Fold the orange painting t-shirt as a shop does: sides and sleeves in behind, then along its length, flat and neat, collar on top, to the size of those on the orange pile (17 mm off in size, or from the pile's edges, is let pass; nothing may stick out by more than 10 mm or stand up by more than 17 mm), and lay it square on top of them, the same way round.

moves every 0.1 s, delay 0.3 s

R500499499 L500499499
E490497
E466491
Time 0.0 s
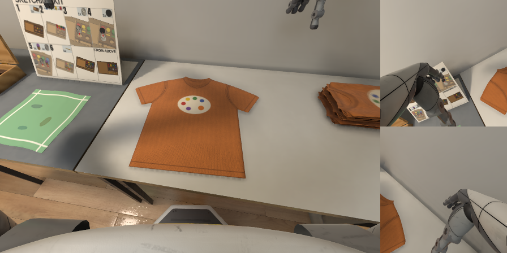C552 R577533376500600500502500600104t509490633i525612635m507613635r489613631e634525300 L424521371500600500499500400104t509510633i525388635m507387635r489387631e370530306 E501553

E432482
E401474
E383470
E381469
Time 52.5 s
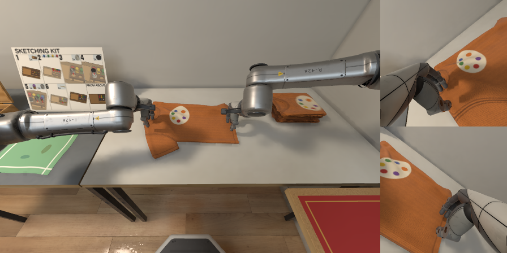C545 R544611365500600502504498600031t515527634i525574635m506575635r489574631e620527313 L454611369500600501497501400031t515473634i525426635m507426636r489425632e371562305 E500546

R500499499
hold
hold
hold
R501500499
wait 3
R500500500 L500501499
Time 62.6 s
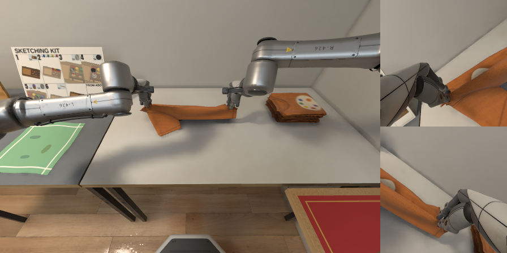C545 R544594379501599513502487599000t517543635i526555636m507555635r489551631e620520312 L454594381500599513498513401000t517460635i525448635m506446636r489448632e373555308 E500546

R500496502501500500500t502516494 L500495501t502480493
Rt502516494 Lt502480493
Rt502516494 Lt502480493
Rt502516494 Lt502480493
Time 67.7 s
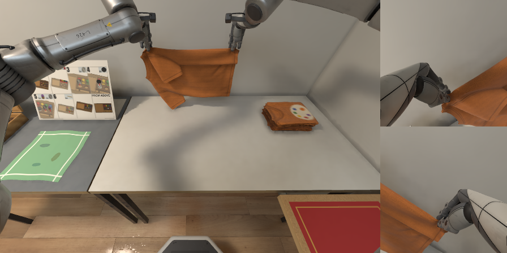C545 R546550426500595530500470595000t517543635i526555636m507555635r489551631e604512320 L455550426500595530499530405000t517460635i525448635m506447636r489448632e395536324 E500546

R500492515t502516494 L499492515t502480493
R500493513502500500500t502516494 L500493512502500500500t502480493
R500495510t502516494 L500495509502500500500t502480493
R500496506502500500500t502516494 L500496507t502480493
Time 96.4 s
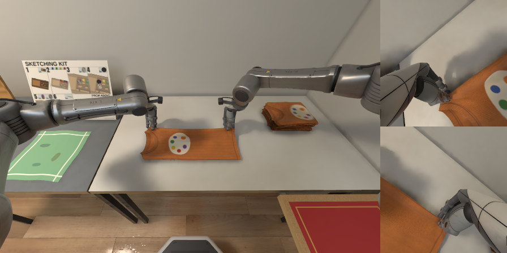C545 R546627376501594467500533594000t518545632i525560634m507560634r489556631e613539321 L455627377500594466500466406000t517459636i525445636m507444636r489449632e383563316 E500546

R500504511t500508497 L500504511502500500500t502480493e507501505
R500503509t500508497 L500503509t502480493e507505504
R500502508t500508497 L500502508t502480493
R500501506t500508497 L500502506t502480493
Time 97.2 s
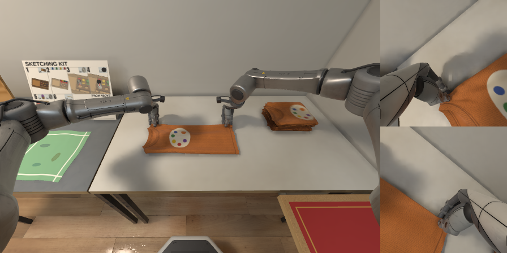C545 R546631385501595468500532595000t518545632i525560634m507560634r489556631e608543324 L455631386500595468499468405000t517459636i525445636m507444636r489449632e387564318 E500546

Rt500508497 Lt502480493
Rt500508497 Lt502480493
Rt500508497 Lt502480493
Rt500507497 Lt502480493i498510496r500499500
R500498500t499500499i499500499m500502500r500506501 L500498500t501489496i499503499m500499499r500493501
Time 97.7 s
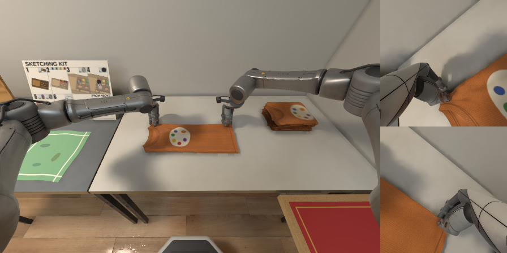C545 R546631386501595469500531595000t518545632i525560634m507560634r489556631e608543324 L455631387500595469499469405000t517459636i525445636m507444636r489449632e388565318 E500546

R500497501t497488502i500511501m500512501r500513501 L500497501t499506499i500487501m500486500r500482501
R500497501t496480502i500518501m500516501r500517500 L500497501t497517499i501478501m500476501r500475500
R500497501t497481502i500516501m500515501r500512499 L500497501t497520499i500477499m499482499
R500497502r500511499 L501497502t498514499i500486499m500490499r500490499
R500497502i500503500 L501497502t499505499r500496499
R500497501r500504500 L500497501m500499500
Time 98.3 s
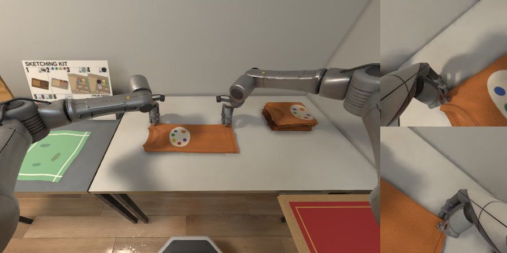C545 R546631386501595469500531595027t515530634i525573635m507573635r489571632e608543324 L455631387500595469499469405024t515469635i525430637m507426637r489428632e388564319 E500546

R500497501t500499500 L499496501
R500496501 L499496502
R500496501 L500497502
R500497501
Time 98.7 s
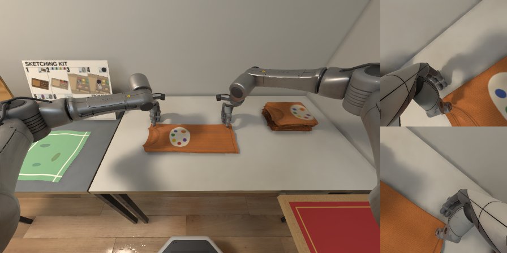C545 R546630387500595469500531595039t514523634i525578635m507578636r489579631e608543324 L455630388500595469499469405040t514477634i525421636m507421635r489421631e388564319 E500546

R500496501500501500500 L500497500
R500494502501503500500 L500495501500502499500
R500491502502505500500 L499493501501506498500
R501489502502508499500 L499491502501509498500
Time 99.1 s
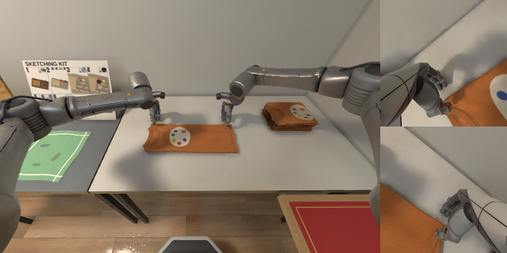C545 R546629388501595469500531595040t514523634i525579635m507578636r489579631e607543324 L455629389500595469499469405040t514478634i525421636m506421635r489421631e389563320 E500546

R501487502503511499500 L500490502501512497500
R499486501503512499500 L501489502501513496500
R499486498503512498500 L500487501501513497500
R496485491503512498500 L502486500502513497500
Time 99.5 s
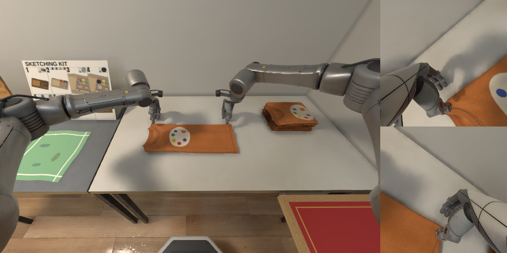C545 R546625390498596471510529595040t514523634i525579635m507578636r489579631e607539324 L455626391499595470489470405040t514478634i525421636m506421635r489421631e388562319 E500546

R493484485503512499500 L505485498502513496500
R490486479503512499500 L510484496501513496500
R488488477503512498500 L514485495501513497500
R488493478503512498500 L516489494501513497500
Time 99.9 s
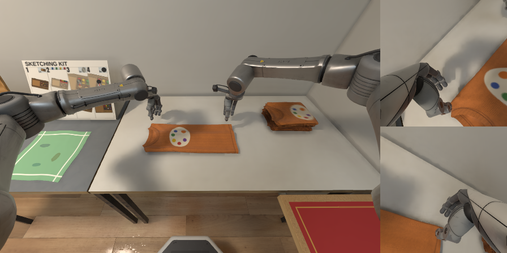C545 R545619388495597477529524593040t514523634i525579635m507578636r489579631e606534324 L456621391498596472468473409040t514478634i525421636m506421635r489421631e386559318 E500546

R487498479502511498500 L517493494501513497500e506498504
R485500479502511498500 L517496495501513497500e507498505
R484499480503512499500 L516498495501512496500
R484499480503512499500 L517499495501512496500
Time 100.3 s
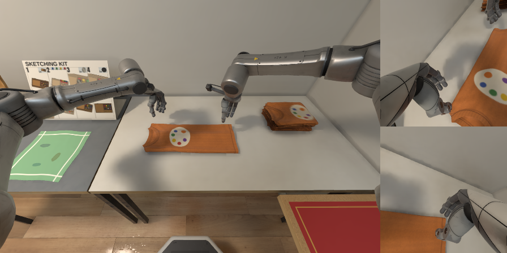C545 R540615380493598484546518587040t514523634i525579635m507578636r489579631e603529325 L462616390497597474449476417040t514478634i525421636m506421635r489421631e387558319 E500546

R483499479502512498500 L518498495501513496500
R482500479502512498500 L518499495501513497500
R482500480502512499500 L518500495502513497500
R482500481503512499500 L519499496502513496500
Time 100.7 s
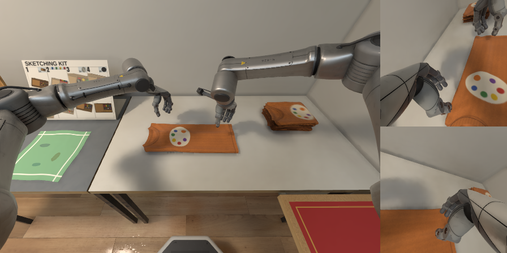C545 R533615371492599490561513578040t514523634i525579635m507578636r489579631e596528329 L469615388497597477433481428040t514478634i525421636m506421635r489421631e390558321 E500546

R481500481503511498500 L519499495501513496500
R480500481503511498500 L519500495501513497500
R480500483503512499500 L518500495501513497500
R480500484502512499500 L518499495501513497500
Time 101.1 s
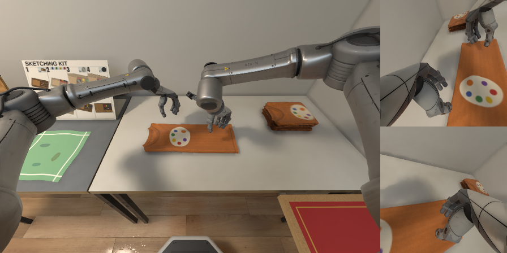C545 R525615363492600496575509566040t514523634i525579635m507578636r489579631e586529332 L478615387498598479419486443040t514478634i525421636m506421635r489421631e394560323 E500546

R480500485502512499500 L518500496502513497500
R481501486503512498500e468499505 L517501496502513497500
R481501488503512498500e465492503 L516502495501512496500
R481503489503512499500e465494502 L515504495501512496500
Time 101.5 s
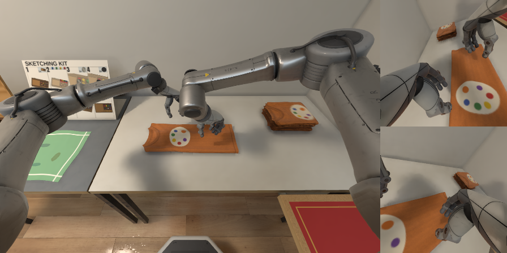C545 R516615356494600501586505551040t514523634i525579635m507578636r489579631e574532335 L485615385498598481409491461040t514478634i525421636m506421635r489421631e400562326 E500546

R482505491503512499500e467497501 L514507495501513497500
R484508493503512499500e470505501 L513508496501513497500
R486510493503512499500e475511501 L512509496501513497500
R488509494503512499500e477509500 L510507496502513497500
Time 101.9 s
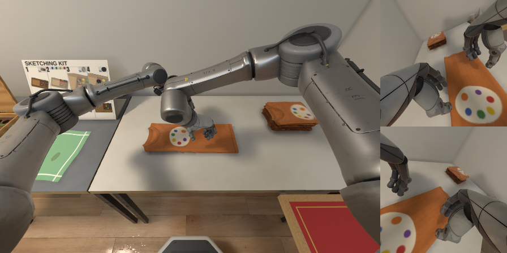C545 R508617352497600507594500535040t514523634i525579635m507578636r489579631e559529336 L492617384500599484402497479040t514478634i525421636m506421635r489421631e406566328 E500546

R489508495503511499500e476502498 L508506497502512497500
R491506496502509499500e481502498 L506505497501510498500
R493504497502506500500 L505504497500507498500
R497503498501503500500 L504502498500504499500
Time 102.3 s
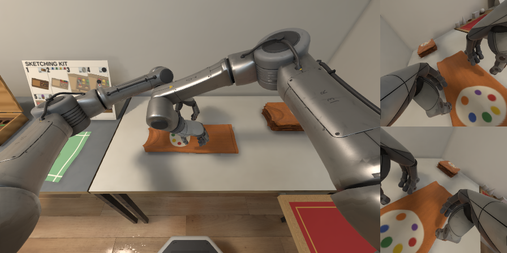C545 R502621349501599512599497517040t514523634i525579635m507578636r489579631e547532336 L497621382502599485400502499040t514478634i525421636m506421635r489421631e411569329 E500546

R499502498 L503501499
hold
R500499499
hold
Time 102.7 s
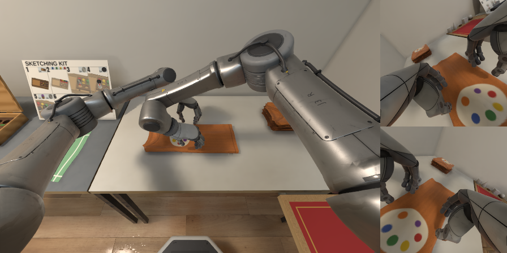C545 R499623349503599514600496509040t514523634i525579635m507578636r489579631e544533336 L499623382503599485400504508040t514478634i525421636m506421635r489421631e414570330 E500546

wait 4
R502499500
L501499499
R501499499
hold
hold
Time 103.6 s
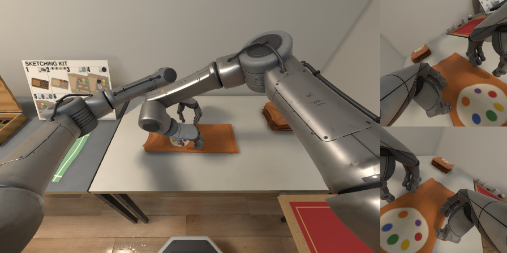C545 R499623349502599514600496509040t514523634i525579635m507578636r489579631e544533336 L499623382503599485400504508040t514478634i525421636m506421635r489421631e414570330 E500546

R500501499 L501500498
R501503499 L501502498
R501506500 L501506499
R501508501501500500500 L501508499
R501509501 L501509498
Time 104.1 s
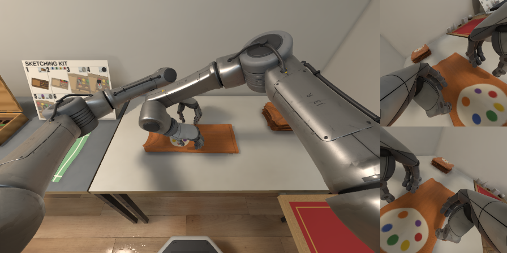C545 R499623349502599514600496509040t514523634i525579635m507578636r489579631e544533336 L499623382503599486400504508040t514478634i525421636m506421635r489421631e414570330 E500546

R501509500 L500509498500500501500
R501509499501500501500 L500509499
R501508500 L500508499
R500506500 L500506499
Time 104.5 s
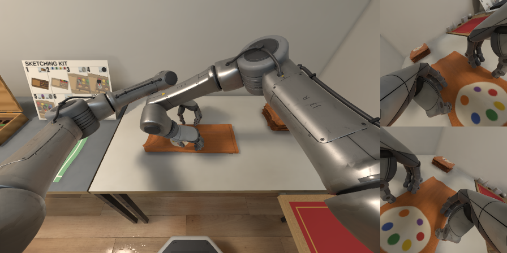C545 R499627350502599515600496509040t514523634i525579635m507578636r489579631e543535336 L499627382503599485400504508040t514478634i525421636m506421635r489421631e415572330 E500546

R500504500 L501504499
hold
hold
hold
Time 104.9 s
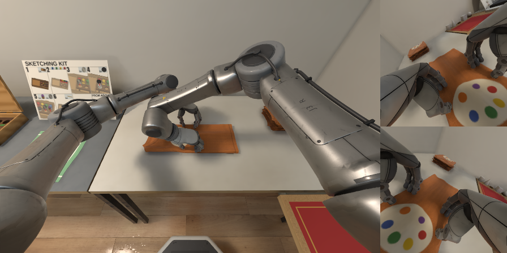C545 R499631350502599516600497509040t514523634i525579635m507578636r489579631e543538336 L499631382502599485400503508040t514478634i525421636m506421635r489421631e416574329 E500546

hold
L500500498
R501501499 L500501498
R501502499 L501503498
L501503499
R501501500 L501503498
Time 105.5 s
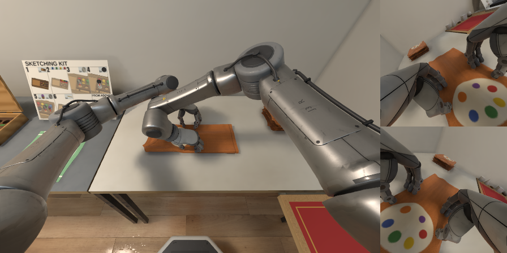C545 R499631350502599516600497509040t514523634i525579635m507578636r489579631e543539336 L499631382502599485400503508040t514478634i525421636m506421635r489421631e416575329 E500546

R501501500 L501504498
R501502499 L500505498
L500506498
hold
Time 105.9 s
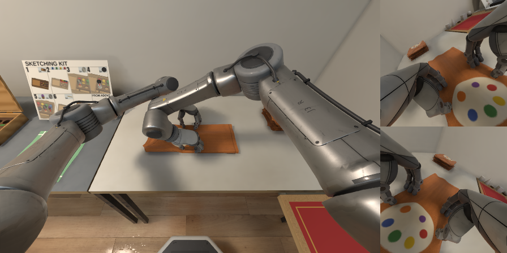C545 R499632350502599516600497509040t514523634i525579635m507578636r489579631e543539336 L499633382502599485400503508040t514478634i525421636m506422635r489421631e416576329 E500546

R500501500m499501500 Lt500499501m500499501
L500505498
R501502500 L500504498
Rm500501500
R501501499 Lm500499501
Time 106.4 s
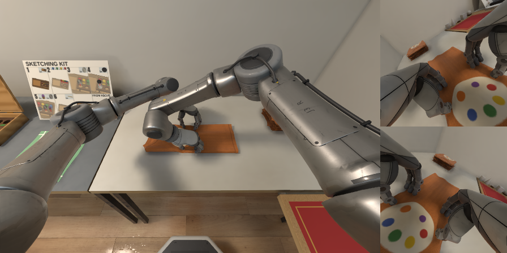C545 R499633351502599516600497509040t514523634i525579635m506579635r489579631e542540337 L499633382502599486400503508039t514477634i525421636m506422635r489421631e416576329 E500546

hold
hold
Rm500501501
Lm500498501
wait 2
Rt500503500i500497500m500497500r500497500 L501504498t501496500i500505500m500503500r500503500
Rt501505500i500496500m500495500r500496500 Lt501494500i500506500m500505500r500504500
Ri500496500r500496500 Li500506500m500505500r500504500
Rt501504500i500496500m500496500r500496500 Lt501494500i500506500m500505500r500504500
Rt501504500i500496500m500496500r500496500 L500505498t501494500i500506500m500505500r500504500
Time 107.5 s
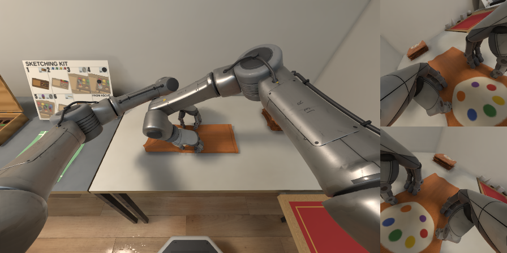C545 R499632351502599516600497509035t514525634i525576635m506576635r489576631e543539337 L499633382502599486400503508034t514475635i525425636m506424635r489423631e416576329 E500546

Ri500496500m500496500r500496500 Li500507500r500504500
R501502500t501504500i500495500m500496500r500496500 Lt501495500i500507500m500504501r500504500
Rt501504500i500496500m500496500r500496500 L501504499t501494500i500507500m500504501r500504500
Rt501504500i500495500m500496501r500496500 Li500507499m500505500r500504500
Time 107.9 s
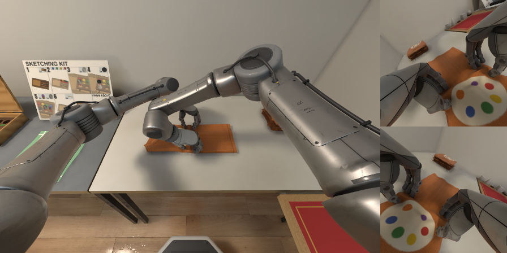C545 R499633351502599516600497509027t515529634i525572635m506572635r489572631e543540337 L499633382502599486400503508024t515470635i525431636m507429635r489428631e416576329 E500546

Rt501504500i500495500m500497501r500496500 L500505499t501494500i500507499m500505500r500504500
R501501499t501504500i500495500m500496501r500496500 Lt501494499i500507499m500505500r500504500
Rt501504500i500495500m500496500r500496500 Lt500498499m500505500r500504500
Rt501505500i500495500m500495500r500496500 Li499506499m500505500r500504500
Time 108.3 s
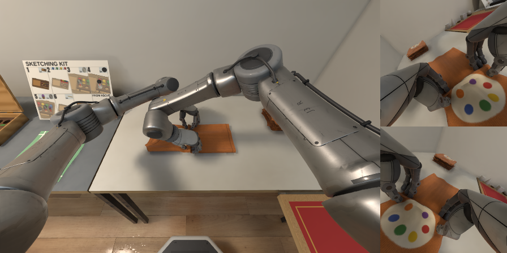C545 R499633351502599516600497509017t516533634i525565635m506566635r489566631e543540337 L499633382502599486400503508011t516465635i525441636m507435635r489433631e416576330 E500546

Rt501505500i500494500m500495500r500496500 L500504498m499500500r500504500
Rt501506500i500494500m500496500r500496500 Lt500496499i499501499m500500499r500505500
Rt501506499i500493499m500495500r500495500 Lt501489497i499504498m500502499r500508500
Rt501503499i500493498m500495500r500495500 Lt502483495i498507497m500504499
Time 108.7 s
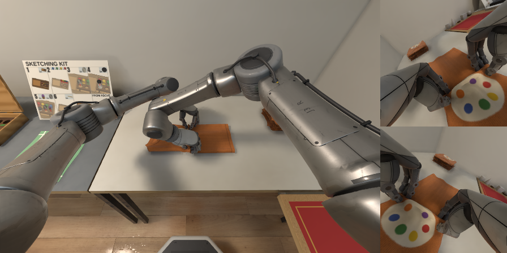C545 R499632351502599516600497509009t516536635i525560636m507561635r489561631e542539337 L499633382502599486400503508007t516465634i525445636m506439635r489439631e416576329 E500546

Rt501504499i499495499m500499500r500495500 Lt502482494i498509496m500505498
R500501500t501511497i498495498m500499499r500495500 L500504499t501483495
Rt502518495i497492497m500497498 L500504499t501484495m500504499
Rt502522493i498490496m499495498 L500505498t501485495
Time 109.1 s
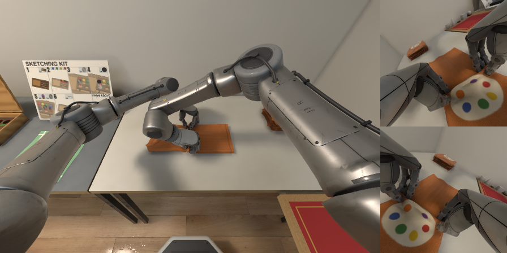C545 R499632351502599516600497509005t516536635i526555636m507559636r489555631e543539337 L499633382502599486400503508003t517461634i525445635m507439634r489446631e416576329 E500546

R501502499t502520493 Lt501485495i497510496r500501500
Rt502519493r500499500 Lt501485495
Rt502519493 Lt501485495
Rt502519493 Lt501484495m499504499
Rt502519494 Lt501484495
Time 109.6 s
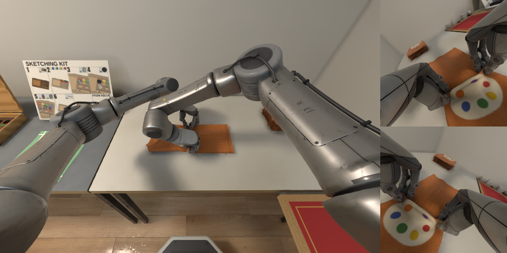C545 R499632351502599516600497509002t517539635i526555636m506559635r489552632e543539337 L499633382502599486400503508003t517461634i525444635m506440634r489447631e416576329 E500546

Rt502519494 Lt501484495
Rt502519493 L500505499t501484495i498511496
Rt502520493i496489496m500494498 Lt501484495m500505499
Rt502520493 Lt501484495
Rt502520493 Lt502484494i497511496r500501500
Rt502520493 L500505499t502483494m500505498
Rt502521493i498489496 Lt502483494i497512496
Rt502521493 Lt502483494
